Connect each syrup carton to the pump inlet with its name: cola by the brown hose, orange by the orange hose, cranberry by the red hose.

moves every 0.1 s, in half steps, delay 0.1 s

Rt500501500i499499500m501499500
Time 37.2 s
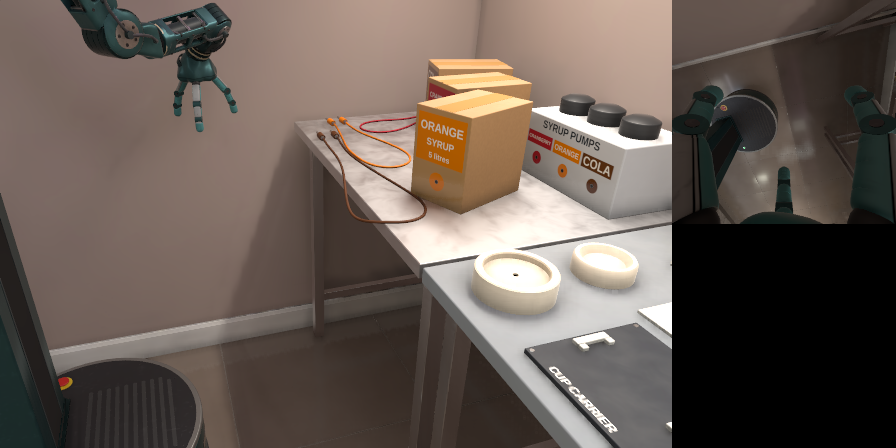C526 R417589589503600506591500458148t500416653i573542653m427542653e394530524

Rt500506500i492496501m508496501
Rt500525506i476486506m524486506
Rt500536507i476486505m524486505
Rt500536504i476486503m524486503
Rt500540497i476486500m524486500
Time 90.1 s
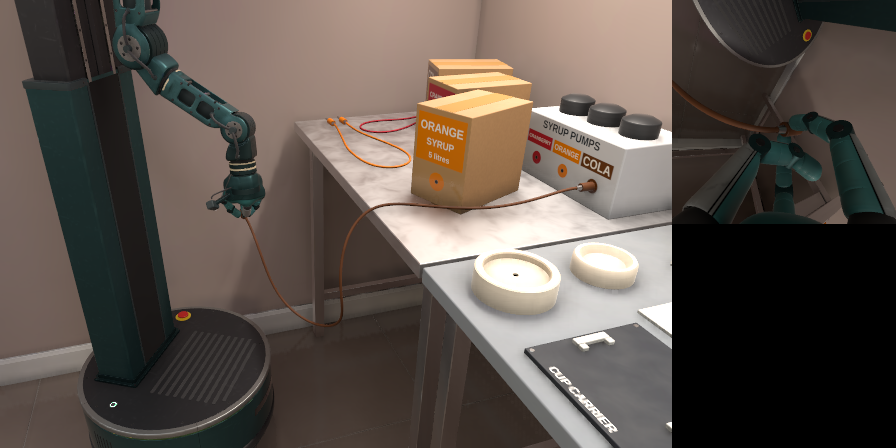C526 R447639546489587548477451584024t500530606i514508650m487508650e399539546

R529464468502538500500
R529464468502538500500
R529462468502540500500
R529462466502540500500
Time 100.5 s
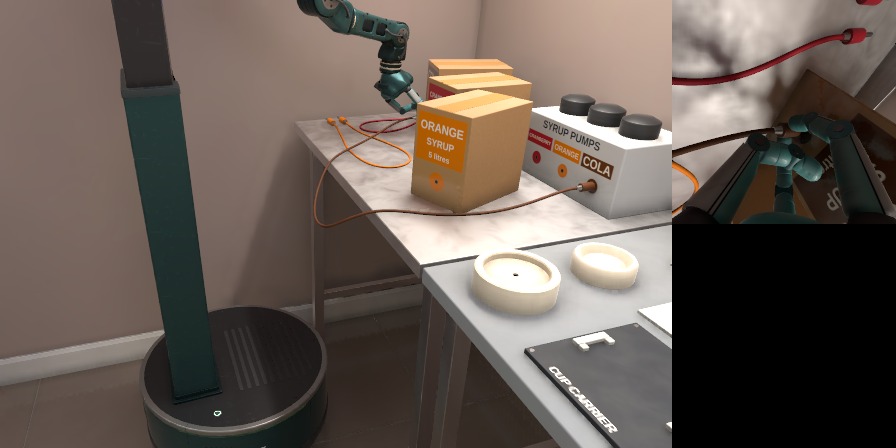C526 R562601628559580501580441502024t500530606i513508649m486508649e495518591

R506498499
R498498499
R498498499
hold
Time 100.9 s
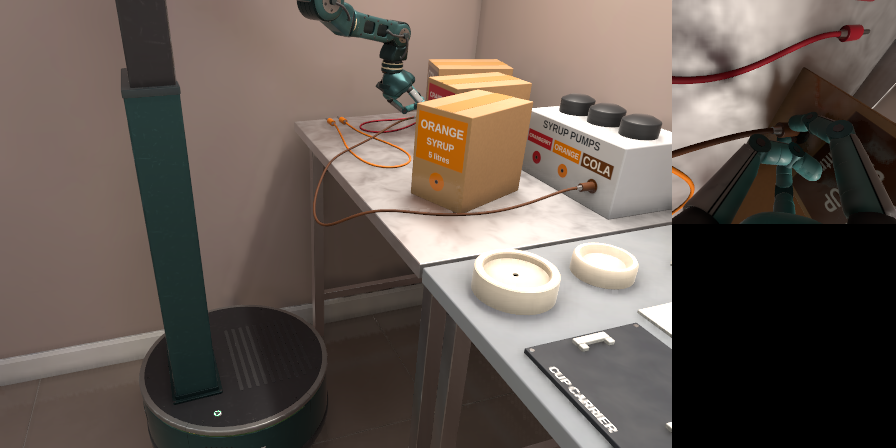C526 R563600628560580501580440501024t500530606i513508650m486508649e493520590

R500500498
Ri498499497m503499497
Ri510506498m490506498
hold
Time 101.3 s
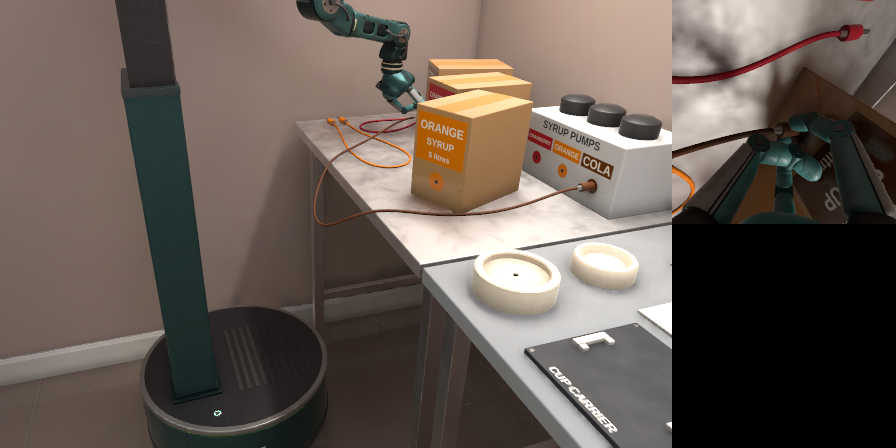C526 R563600628560580501580440501026t500530606i514508649m486508649e493520590

Ri510506497m490506497
Ri504503502m496502502
Ri499500504m501499504
Ri496497504m505497504
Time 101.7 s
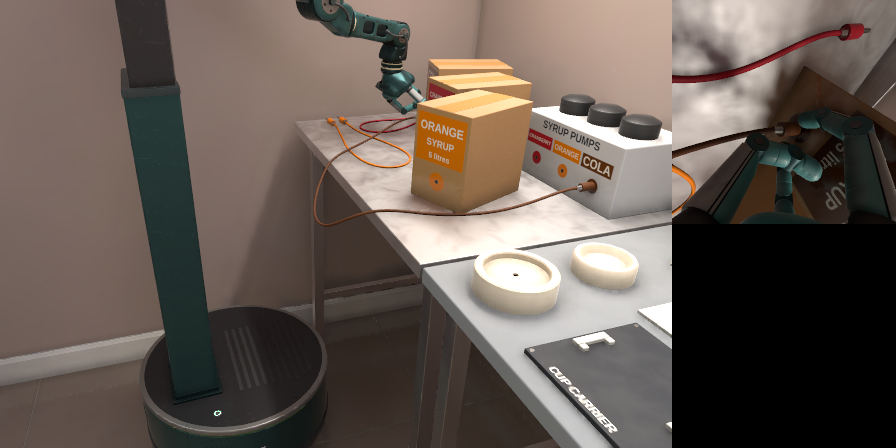C526 R563600628560580501580440501041t500530606i524514648m476514648e493520590

Ri496498502m503498503
Ri498499502m502499502
hold
hold
hold
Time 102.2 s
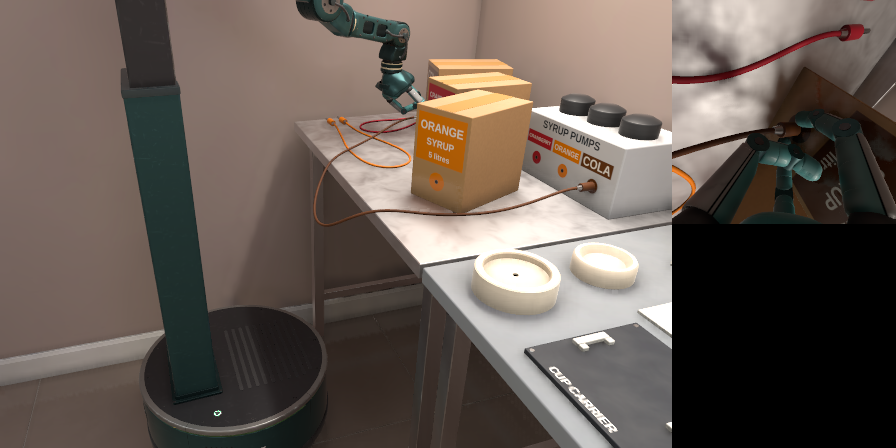C526 R563600628560580501580440501035t500530606i521512653m479512652e493520590

R485500499500498500500
R473500498500496500500
R465502498500496498500
R467500498500496498500
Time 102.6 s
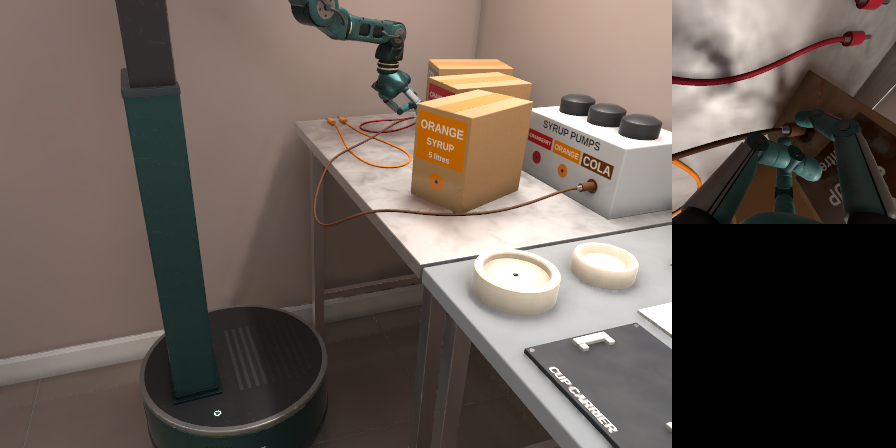C526 R559600628560580502580440502035t500530606i521512653m480512652e490523588

R479500499
R492500500
hold
hold
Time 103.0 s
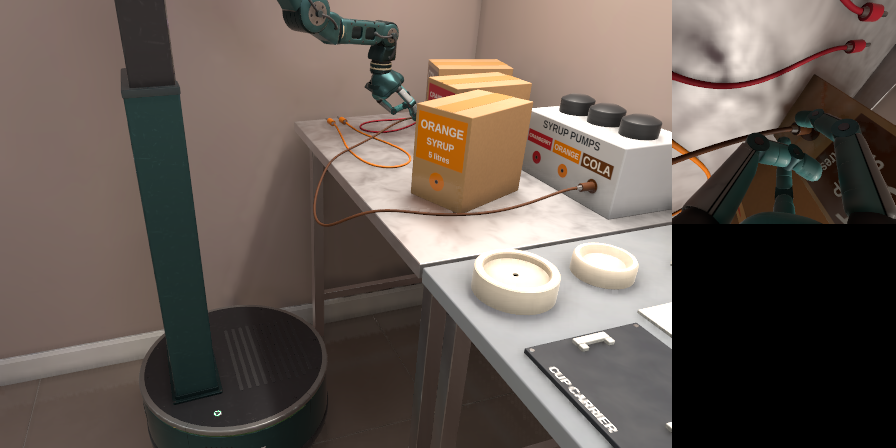C526 R555600628561579503579439504035t500530606i521512653m480512652e485526586

Ri491495499m508495500
Ri490494499m510494500
Ri491495500
hold
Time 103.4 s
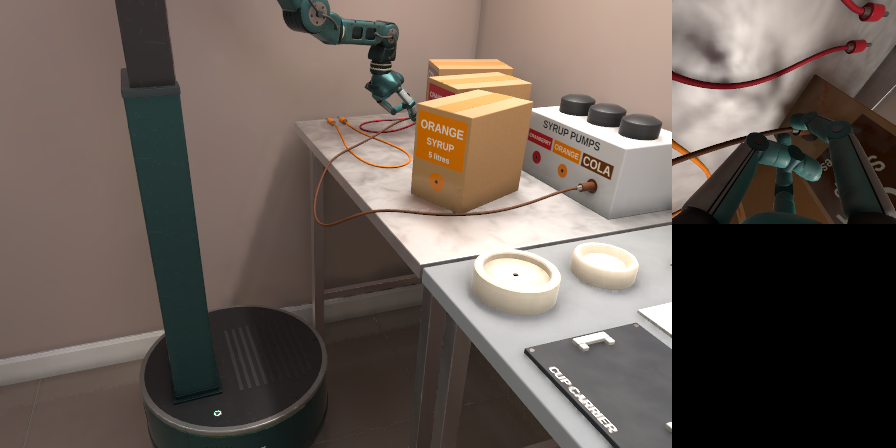C526 R555600628561579503579439504024t500530606i513508652m487508653e485527586

hold
hold
hold
hold
hold
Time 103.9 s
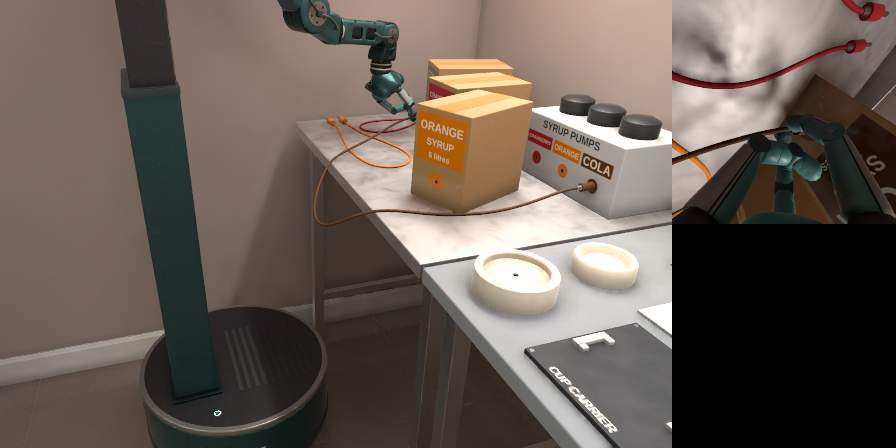C526 R555600628561579503579439504020t500530606i511506653m489506653e485527586

R513500501500500498500
R525500500
R540498503
R546494503i499499499
R542492502501500498500m502499500
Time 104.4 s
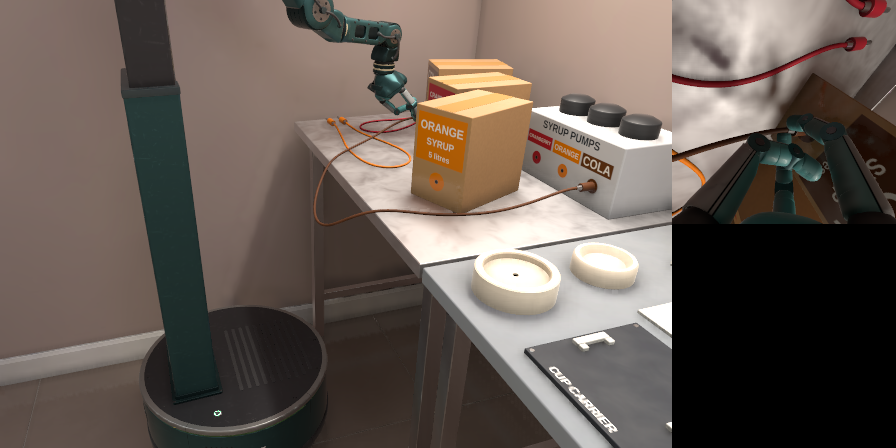C526 R558601628561579503579439504020t500530606i511506653m489506652e488524588

R531494503
R515496501i498499499m503498500
R498498499i498499500
R494500499t500500499i497498500
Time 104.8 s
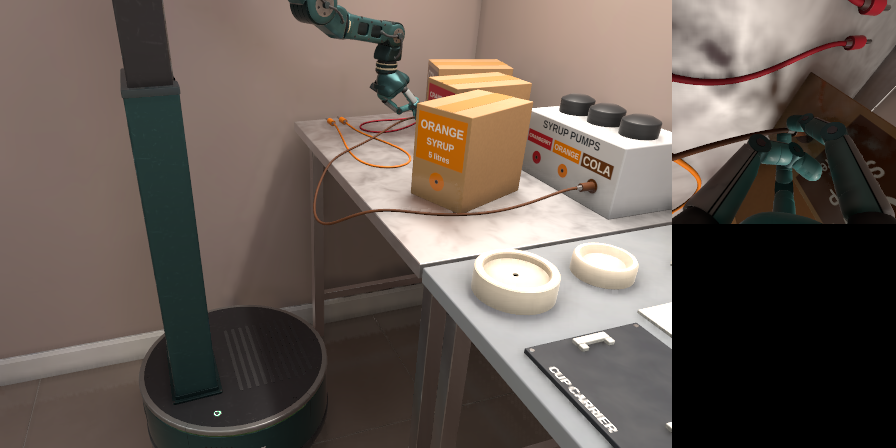C526 R559601628561579503579439504020t500530606i511506652m489506653e490523589

hold
R496500499i498499499m500500499
R498500499t500500501i497499498m501500498
Ri496498496m501499496
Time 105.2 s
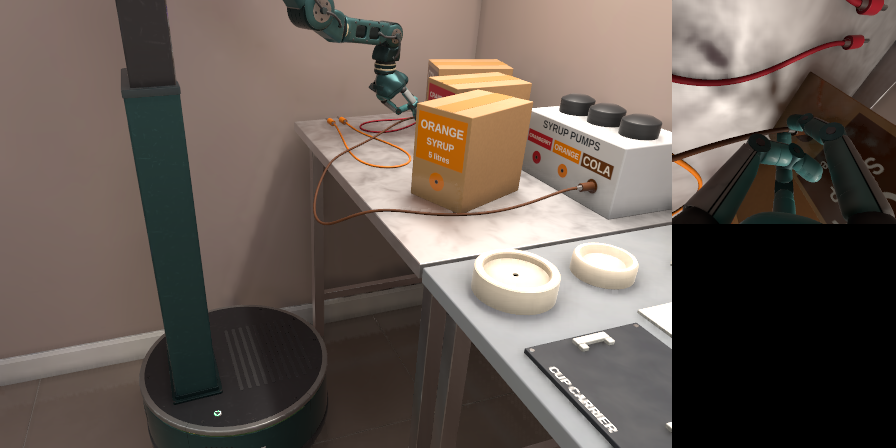C526 R559600628562579503579438504021t500530605i512507654m489506653e488525587

Ri506503499m492505499
Ri510506499m490506499
Ri512507500m487508501
Ri508504501m494503501
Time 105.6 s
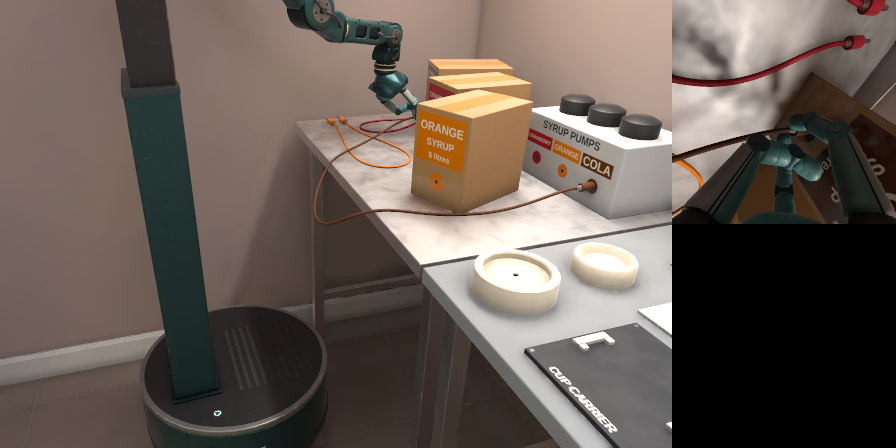C526 R559601628562579503579438504028t500530606i515509652m484510651e487525587

Rt500500499i502501501m499500501
Ri499499501m502499501
Ri498499500
hold
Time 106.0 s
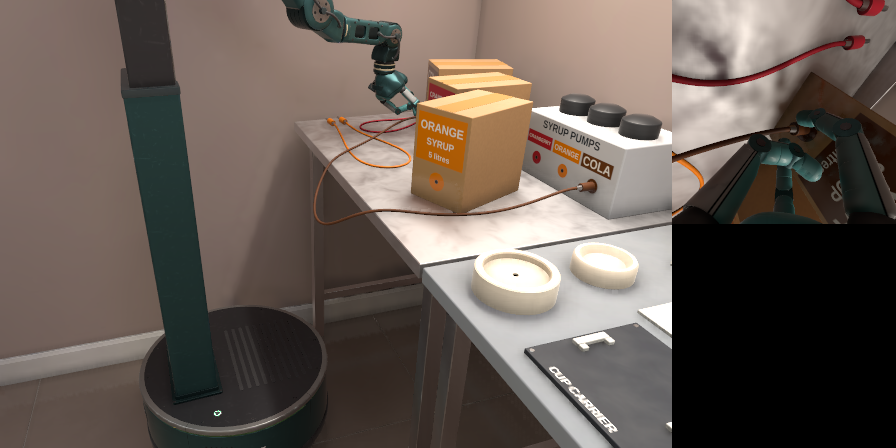C526 R558600628562579503579438504037t500530606i522513653m478513652e487525587

Rt500500501
hold
hold
R486468503500498500500
R468438503500496500500
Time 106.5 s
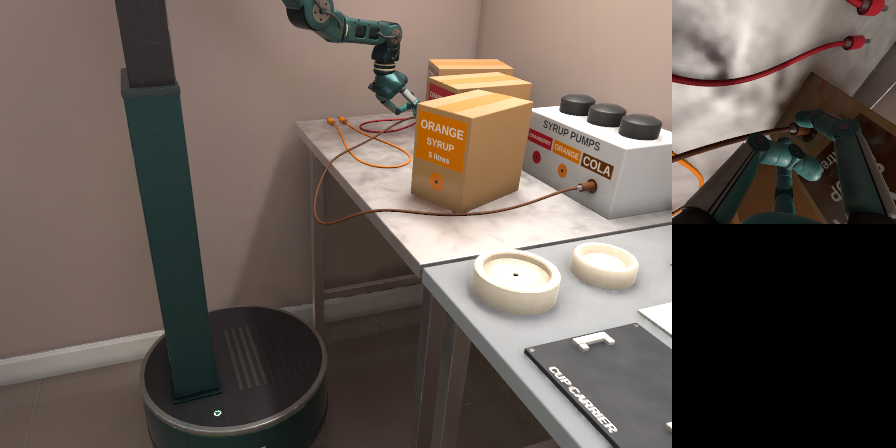C526 R558600628561579503579438504035t500530606i521512653m479512653e487525587

R450428506500486498500
R442442508500476498500
R447464512500468500500
R459486516500464500500
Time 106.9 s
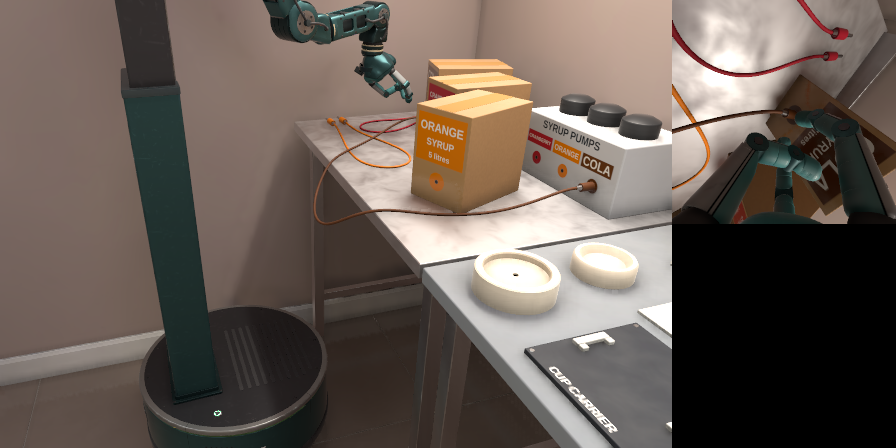C526 R548587629561578511577438513035t500530606i521512653m479512653e478531582

R467500518500462500500
R469504518500462500500
R465504519500462500500
R459502520500464500500
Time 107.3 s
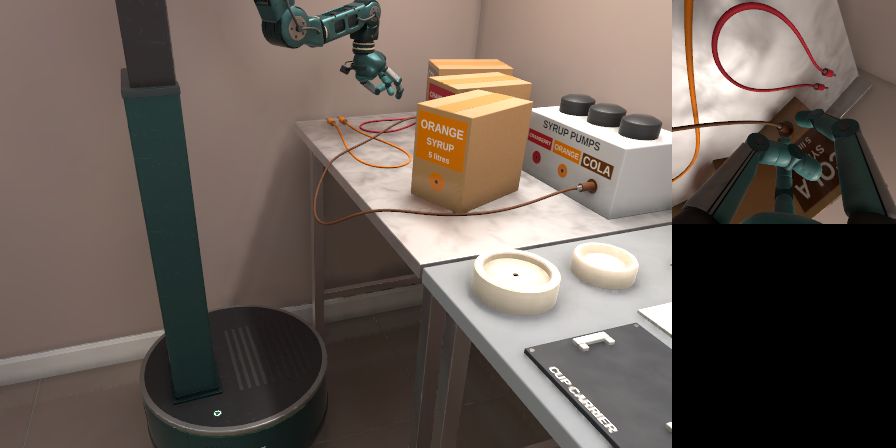C526 R541586633556578527571438533035t500530606i521512653m479512653e473534579

R456502521500464500500
R456502521500462500500
R458504520498462500500
R459504520500462500500
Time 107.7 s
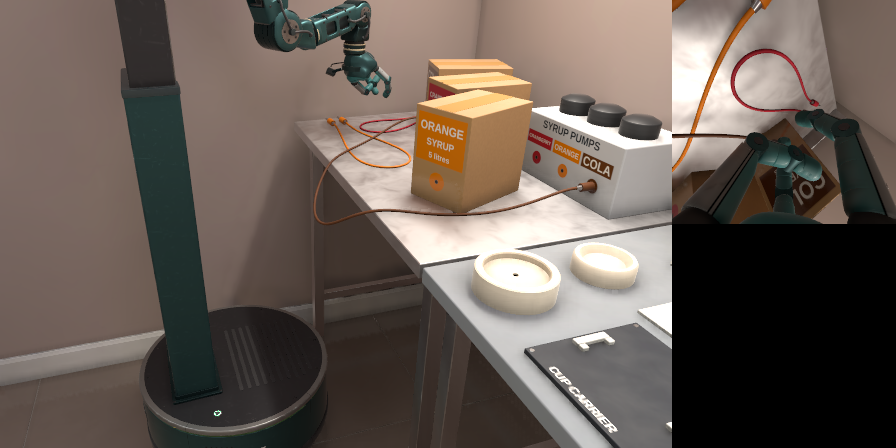C526 R531587638547578541559438551035t500530606i521512653m479512653e469535577

R459504520500462500500
R459504518500462500500
R459502520500464500500
R461504517500464500500
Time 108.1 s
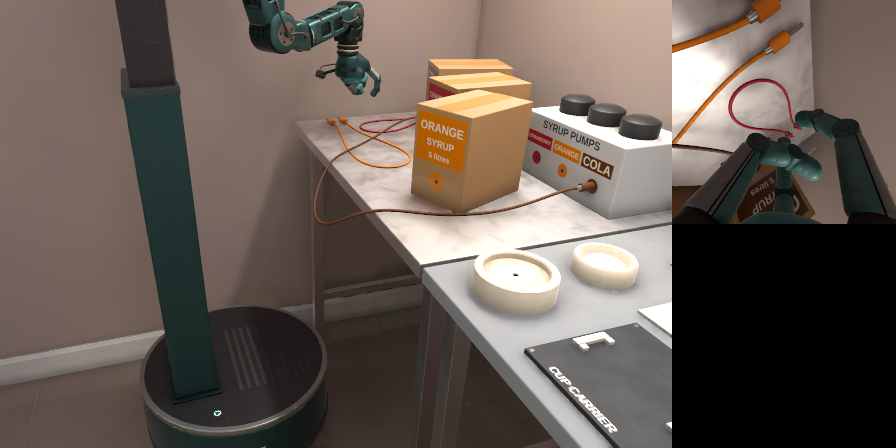C526 R523588642535579551543438566035t500530606i521512653m479512653e466536576

R459504518500462500500
R459506518500462500500
R459506518500464500500
R459508518500464500500
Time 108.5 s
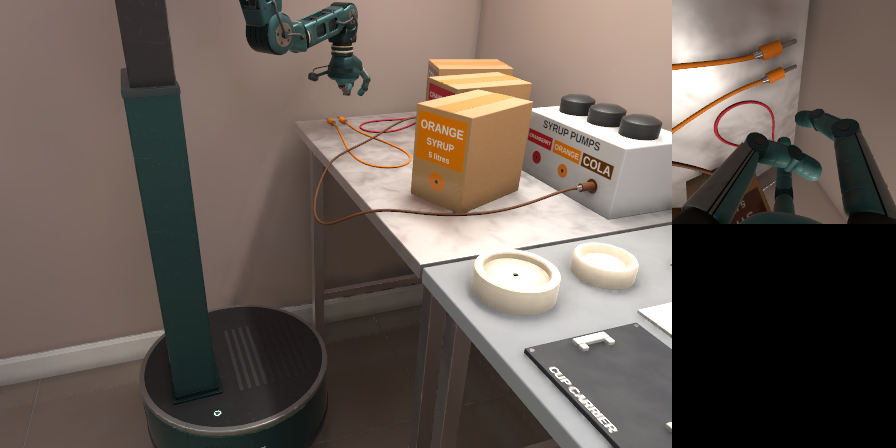C526 R514589646520579559524438575035t500530606i521512653m479512653e464537575

R459510516500462500500
R462512515500462500500
R466514512500462500500
R472520511500464500500
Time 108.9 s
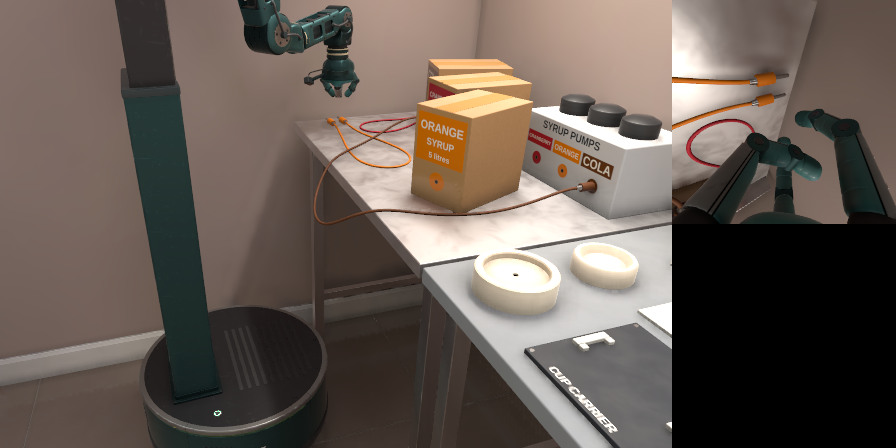C526 R505591650504579562503438579035t500530606i521512653m479512653e463537575

R475540508500468500500
R481552505500476500500
R488538501500486500500
R496514501
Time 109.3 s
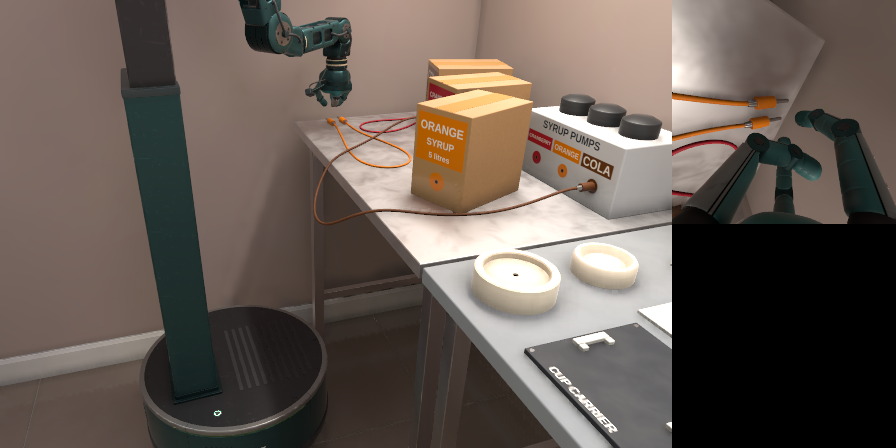C526 R500599651491579561487438578035t500530606i521512653m479512653e464536576

R500502500
hold
R501502498500498500500
R506508490500486500500
R508518484500472502500
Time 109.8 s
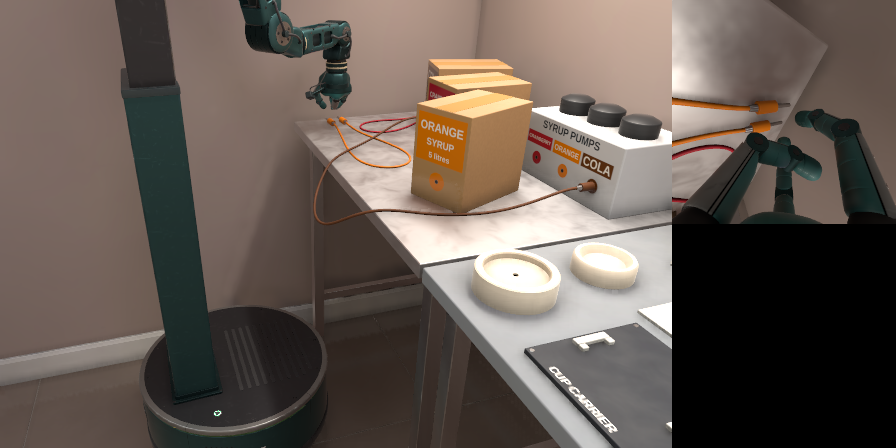C526 R499600651490579561486438577035t500530606i521512653m479512653e464536577

R509532479499468502500
R508540482498472500500
R505542488500484500500
R501536496500494500500
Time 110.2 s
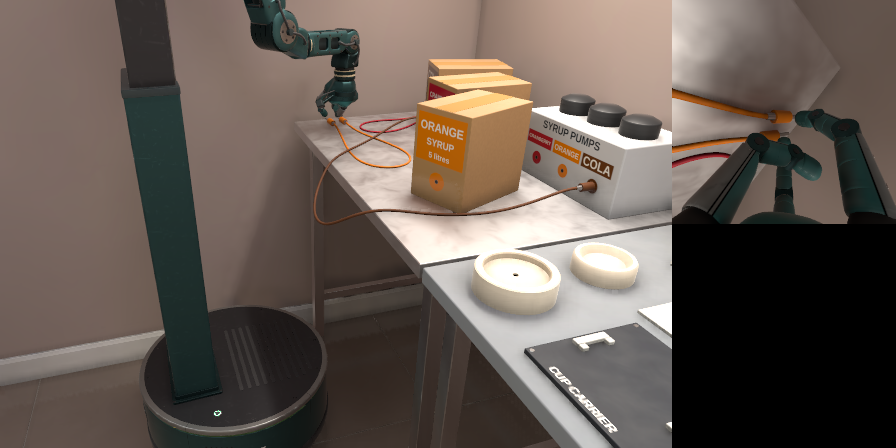C526 R501606647477579557471438573035t500530606i521512653m479512653e467535578

R500520500
R500506500500500498500
hold
hold
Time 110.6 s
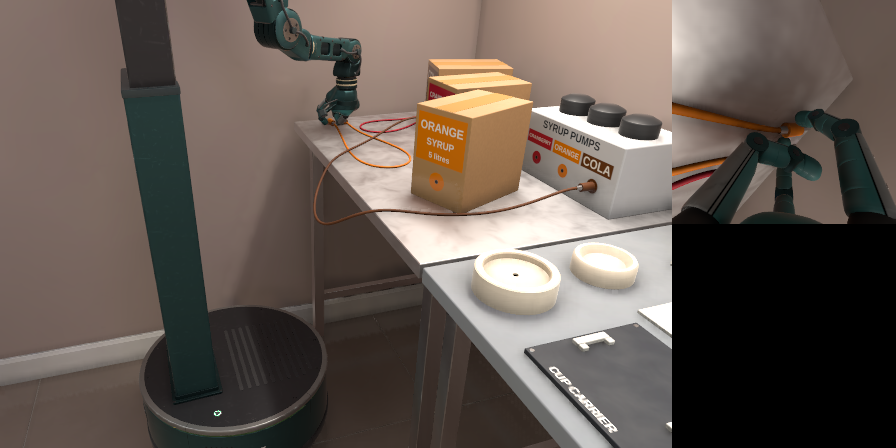C526 R501611647475579557469438572035t500530606i521512653m479512653e469535579

hold
Ri491495500m509495500
Ri481489491m519489491
Ri480488488m520488488
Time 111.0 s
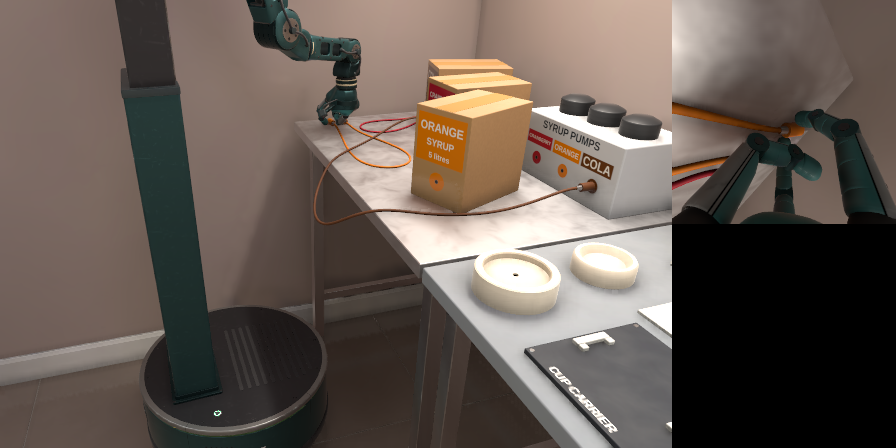C526 R501611647476579557469438572033t500530606i519511653m481511653e468535579

R500502500i480488487m520488487
Ri480489487m520489487
hold
hold
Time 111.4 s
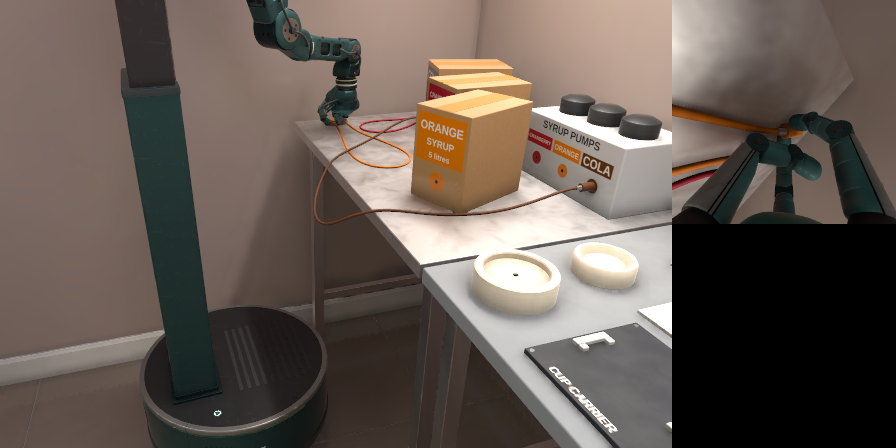C526 R501611647476579557469438572025t500530606i514508651m486508651e468535579

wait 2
R504468499
R509434494500504500500
R525416474499512502500
R537420450497518505500
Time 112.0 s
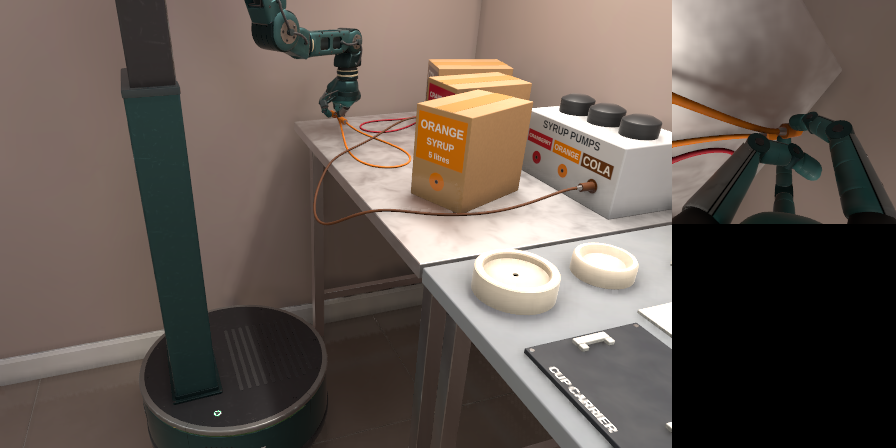C526 R502602646477579557471439573025t500530606i514508651m486508651e467536578

R551432430497524505500
R557448419497528503500
R558462408497530503500
R557470402496530501500
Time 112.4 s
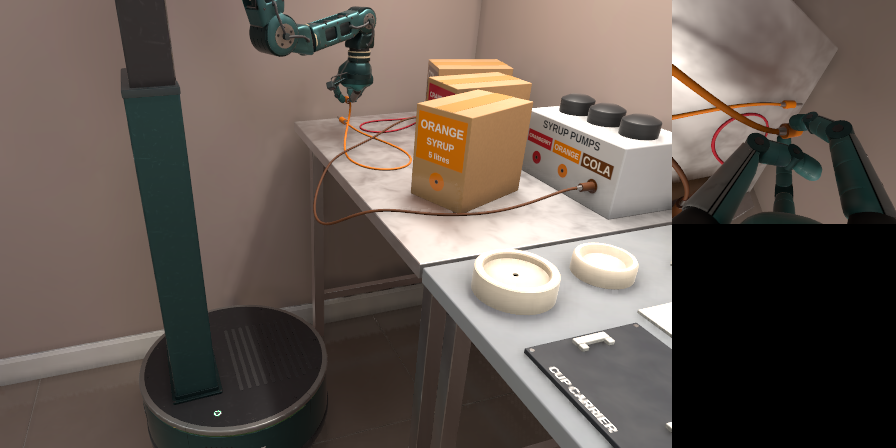C526 R513589631486580559486440578025t500530606i514508651m486508651e467537572

R554478399496528499500
R550484398495528497500
R549488396495528497500
R544492393497528497500
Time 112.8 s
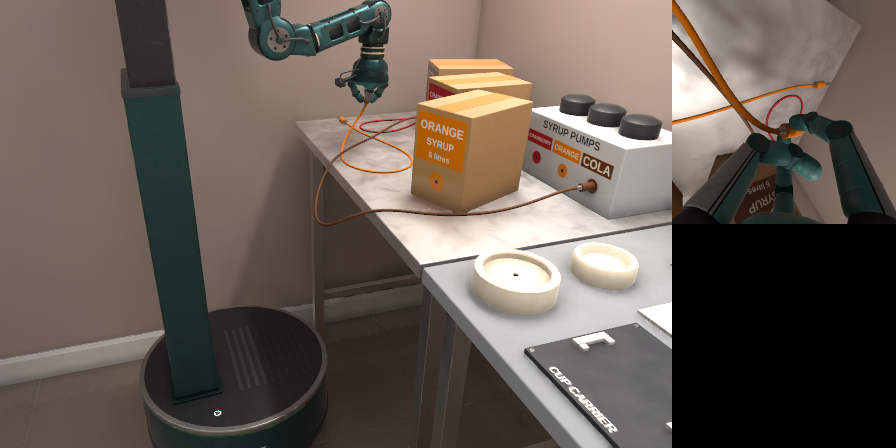C526 R525585610499581558502442581025t500530606i514508651m486508651e467538565

R538492392499528496500
R529492388499528494500
R516494387497526497500
R508496385497526497500
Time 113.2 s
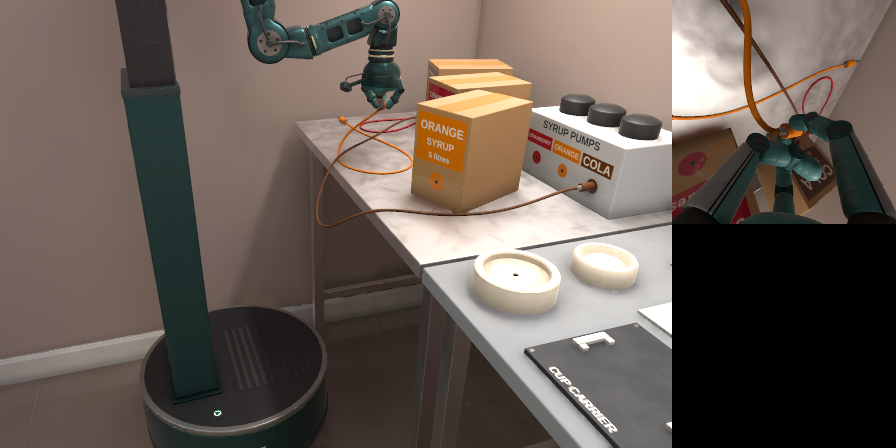C526 R533583587512581557516442580025t500530606i514508651m486508651e465539560

R498498385496526499500
R487500386496524501500
R481502387498522500500
R476504389498522500500
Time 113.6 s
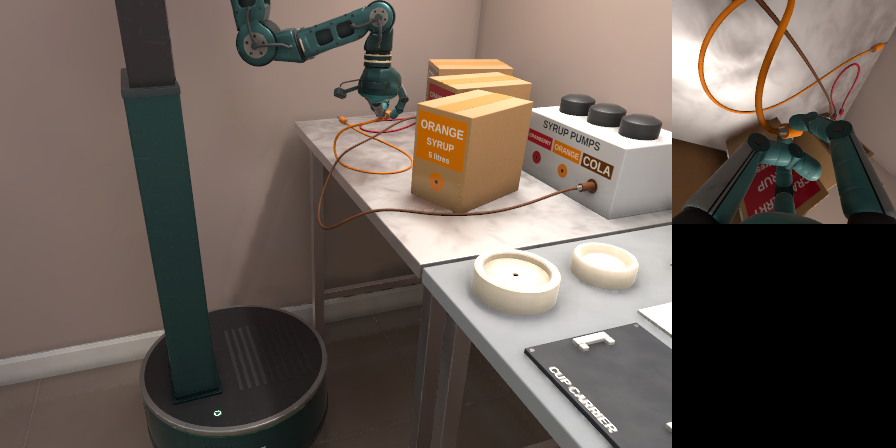C526 R532583563522582553530443576025t500530606i514508651m486508651e461539556

R472506390498522500500
R472508390500522500500
R473510387500522500500
R478510388498522500500
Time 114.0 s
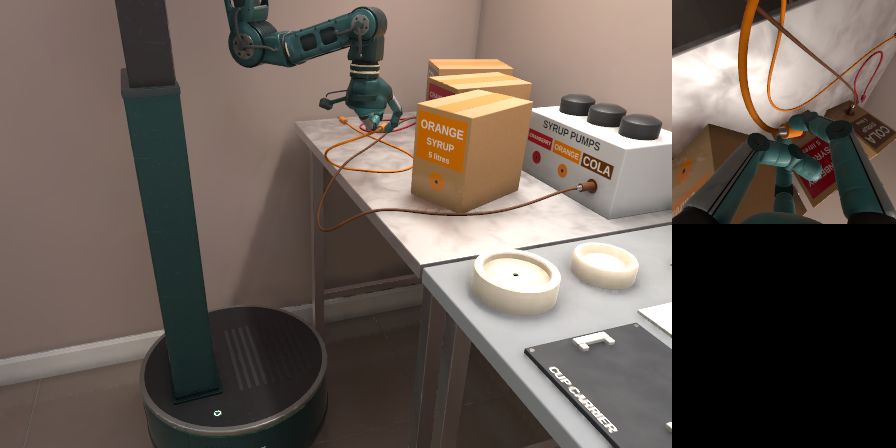C526 R527584540531582549542442570025t500530606i514508651m486508651e458539553

R487512386496522501500
R498514387496522501500
R513518388496522501500
R523520388498522500500
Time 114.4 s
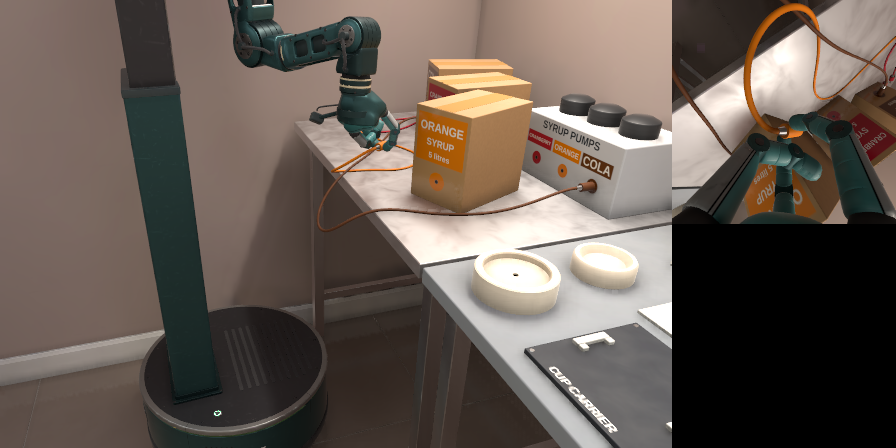C526 R525587516538582543552443563025t500530606i514508651m486508651e462538547

R534526393501522498500
R541534406505522497500
R545546440505518497500
R543550473503514497500
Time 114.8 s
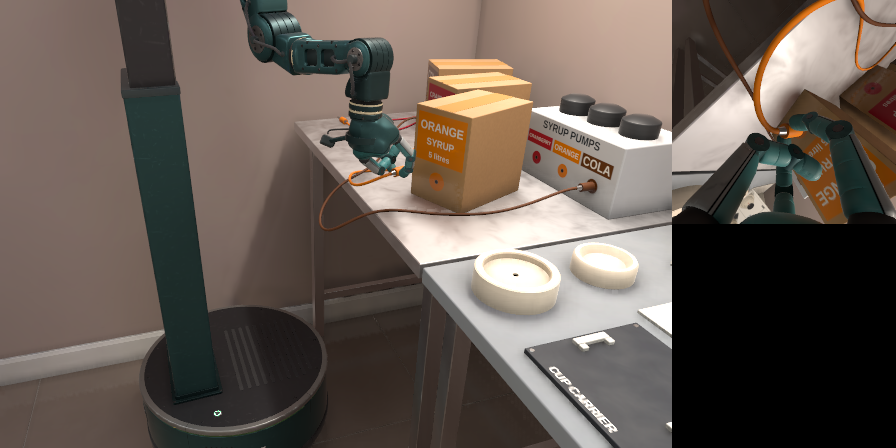C526 R532593495545580539560440553025t500530606i514508651m486508651e472533533

R528534495
hold
hold
R499500502
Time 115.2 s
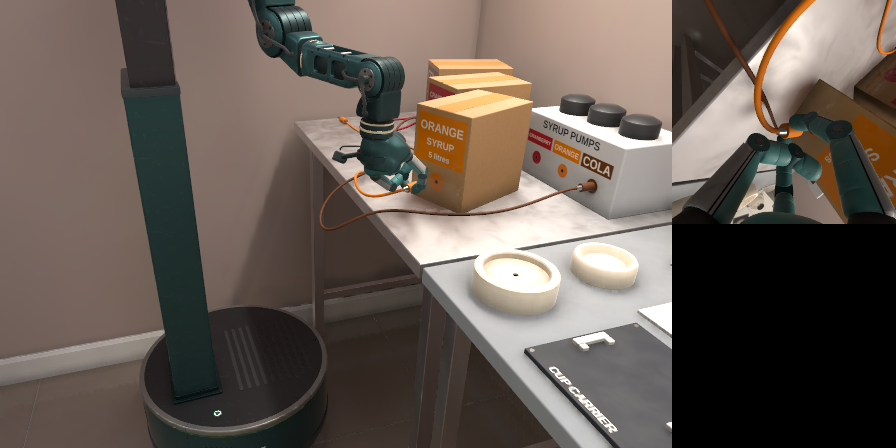C526 R537599494548579538562439550025t500530606i514508651m486508651e477530528

R500502502
R512508507501500498500
R524512515503500497500
R527510518503500497500
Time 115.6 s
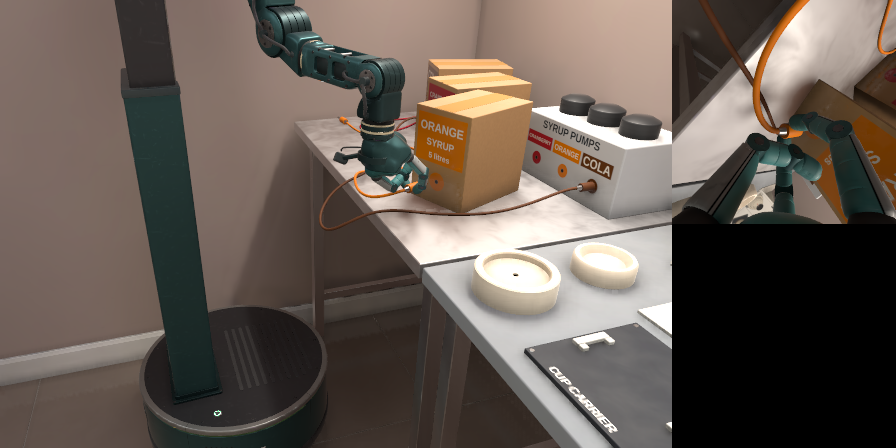C526 R539600495548579538561438549025t500530606i514508651m486508651e477530528

R522504515
R518500514
R515500513
R518500516
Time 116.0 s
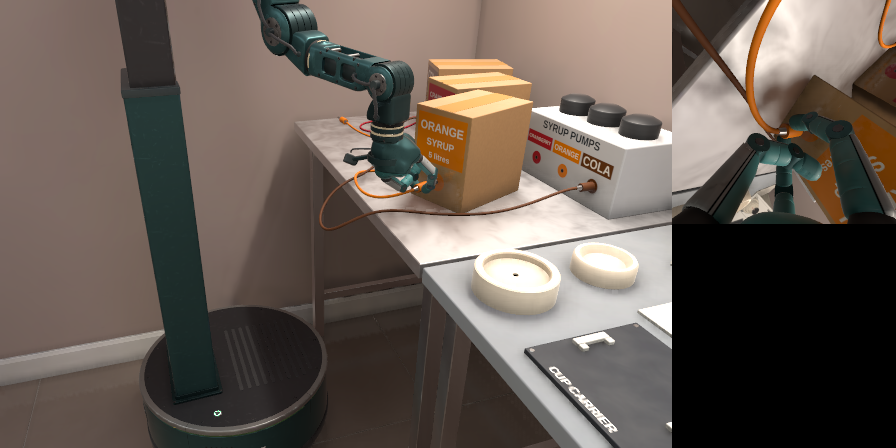C526 R543601498549578539561437549025t500530606i514508651m486508651e479529528

R521500518
R513500513
hold
hold
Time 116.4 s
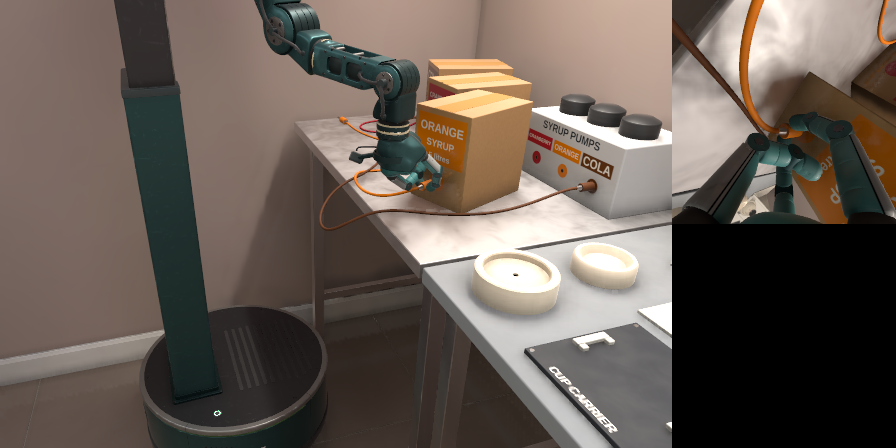C526 R546601500549578539561437548025t500530606i514508651m486508650e481529529

hold
R513500513
R524500521
R528500524
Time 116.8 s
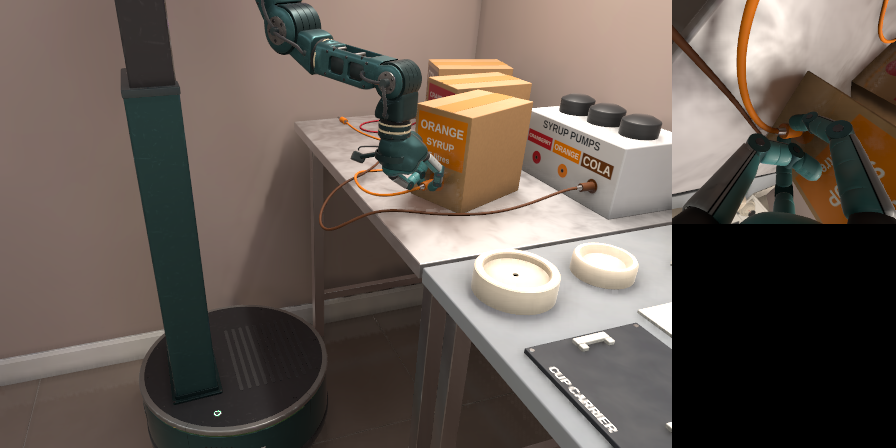C526 R547601501549578539561438549024t500530606i514508650m486508650e481529529

R531500526
R528500524
hold
R506500507
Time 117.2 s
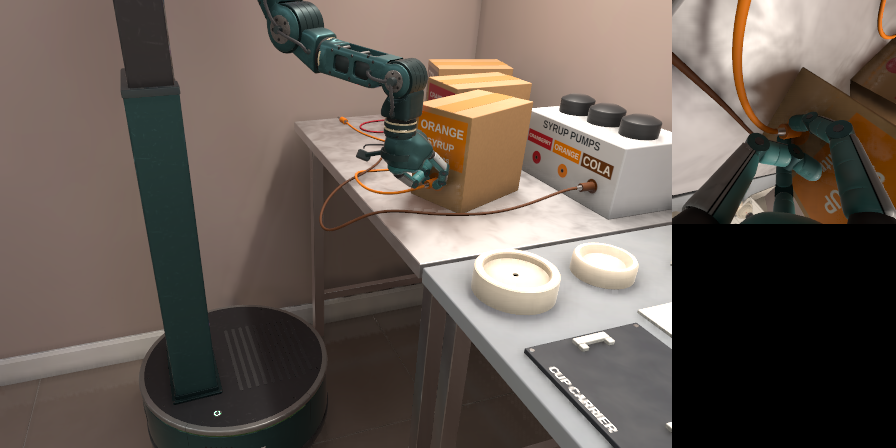C526 R549601503549578539562438548024t500530606i513508650m486508650e483528530

R498500500
R496500501
R498500500
R499500502
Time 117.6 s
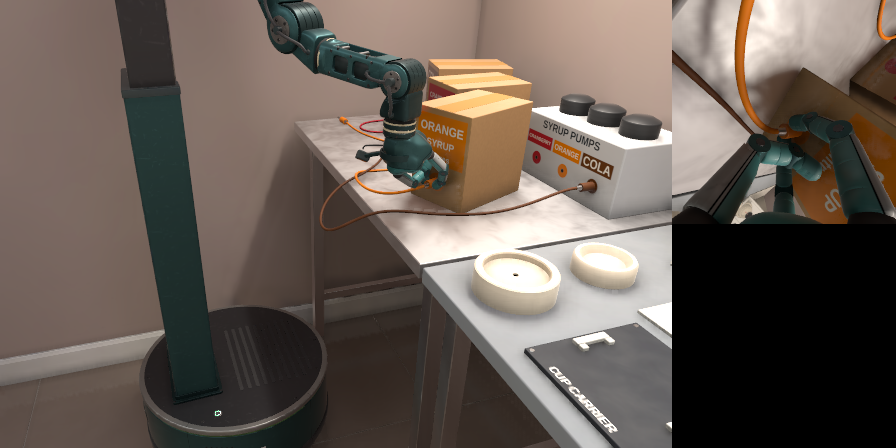C526 R549601502549578539561437549025t500530606i514508650m486508650e482528530

R499500502
Ri498499497m502499497
Ri510506498m490506498
hold
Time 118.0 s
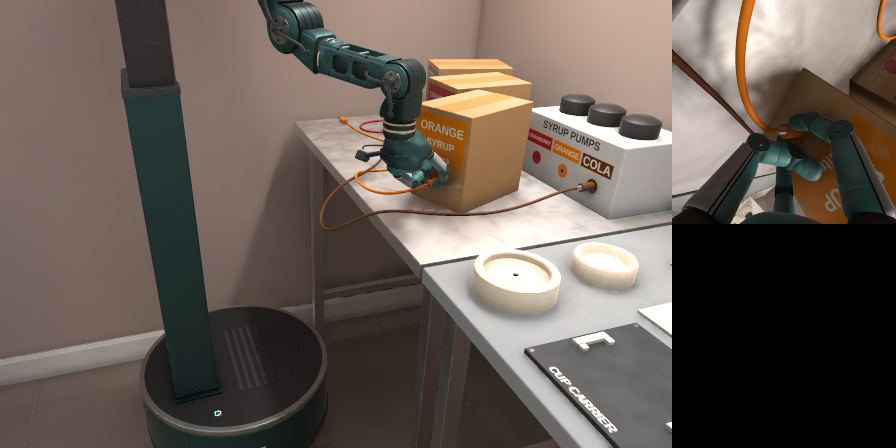C526 R549601502549578539561437548026t500530606i515508650m485509650e482528530

Ri510506498m490506498
Ri504502502m497502502
Ri499500503m502499503
Ri497498504m504498504
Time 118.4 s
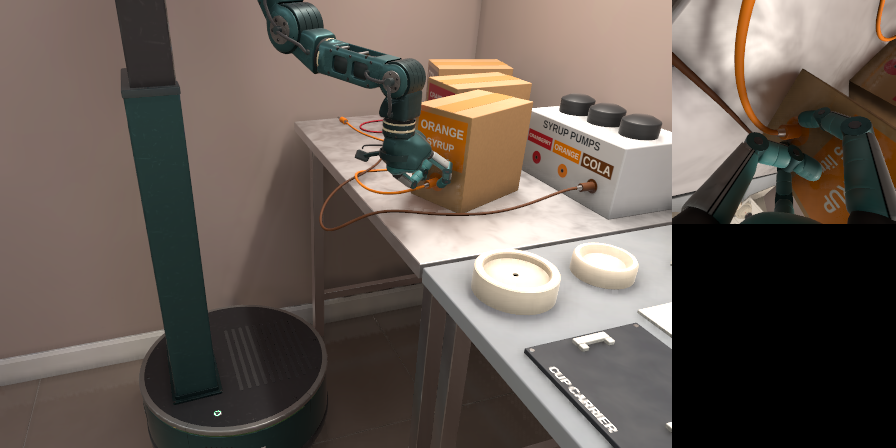C526 R549601503549578539561437549041t500530606i524514649m475514649e482529530

hold
hold
hold
hold
R489468490
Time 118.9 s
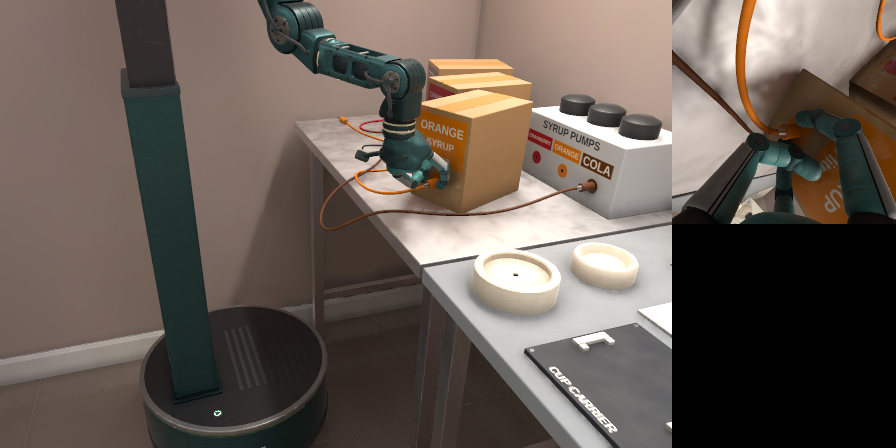C526 R549601503549578539561437549036t500530606i521512652m479512652e482529530

R478434478
R474408469500502498500m501500500
R478398468499504496500
R495390472496506493500
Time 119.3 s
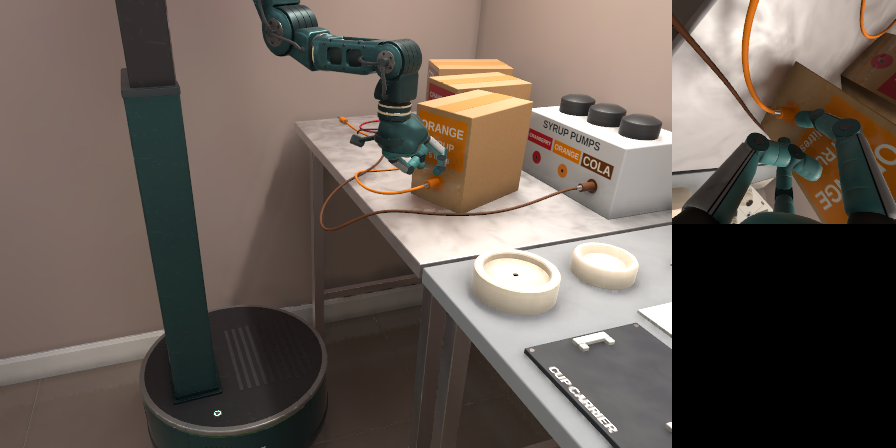C526 R546590499550578538561437548036t500530606i521512652m479512652e479530530

R515390476496504491500
R536392479497498488500
R551400482497492488500
R570420502498490490500
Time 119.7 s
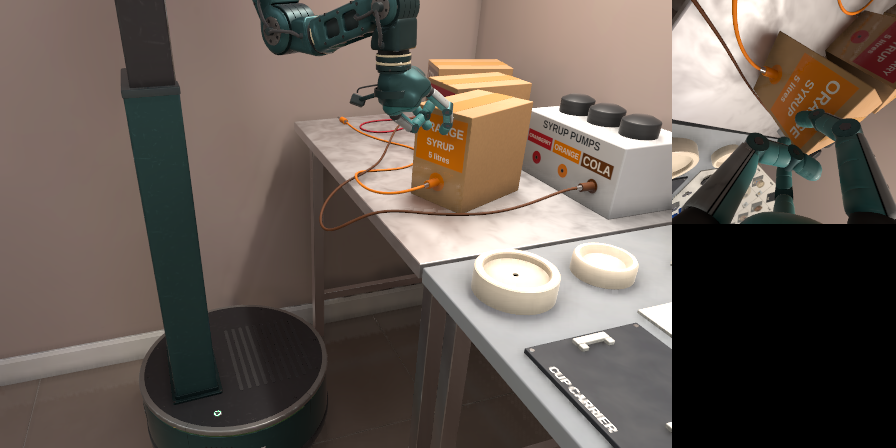C526 R548567493555576535558435549035t500530606i521512652m480512652e480528527

R585444527497492495500
R593470554500496500500
R591488571501500506500
R587496580500500510500
